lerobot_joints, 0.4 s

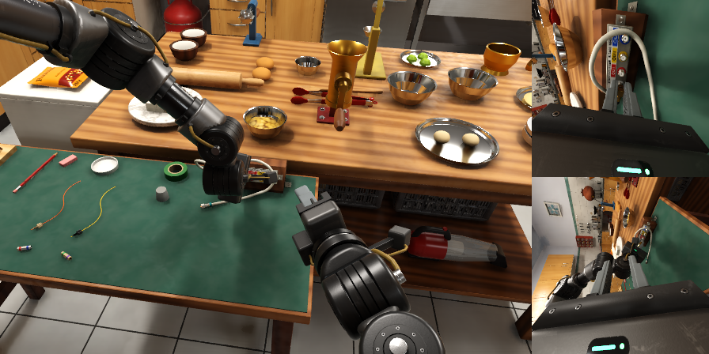R joints 16 12 -27 99 -46 -16 -84, 513 37 257, 40 88 -25, 21 -36 -91, 30. L joints 58 22 -111 65 -44 -64 -102, 595 348 53, 55 54 -64, -54 -36 -76, 11. Torso joints 900. Camera 194 -265 683, 47 60 -65, 80 -60 2
{"right_j1.pos": 15.8, "right_j2.pos": 11.7, "right_j3.pos": -26.8, "right_j4.pos": 98.5, "right_j5.pos": -45.6, "right_j6.pos": -15.7, "right_j7.pos": -84.2, "right_grip.pos": 27, "left_j1.pos": 58.0, "left_j2.pos": 22.2, "left_j3.pos": -111.3, "left_j4.pos": 65.3, "left_j5.pos": -43.9, "left_j6.pos": -63.6, "left_j7.pos": -101.9, "left_grip.pos": 10, "t1.pos": 899.8}

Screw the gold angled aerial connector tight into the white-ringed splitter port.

{"right_j1.pos": 15.7, "right_j2.pos": 11.7, "right_j3.pos": -26.8, "right_j4.pos": 98.8, "right_j5.pos": -45.5, "right_j6.pos": -15.8, "right_j7.pos": -84.2, "right_grip.pos": 27, "left_j1.pos": 59.9, "left_j2.pos": 20.5, "left_j3.pos": -115.6, "left_j4.pos": 64.6, "left_j5.pos": -47.8, "left_j6.pos": -61.4, "left_j7.pos": -108.8, "left_grip.pos": 5, "t1.pos": 899.7}
